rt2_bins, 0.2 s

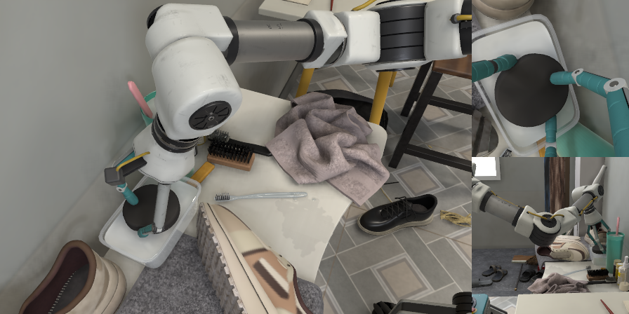R 758 43 77, 44 6 -90, 56 -80 22, 60, tips 0 -51 199, 6 3 199, -45 27 199. Camera 474 302 599, 25 -59 -76, -93 -37 -2

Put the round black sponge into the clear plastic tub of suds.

0 128 128 123 128 128 128 172 128 128 128 128 128 128 128 128 128
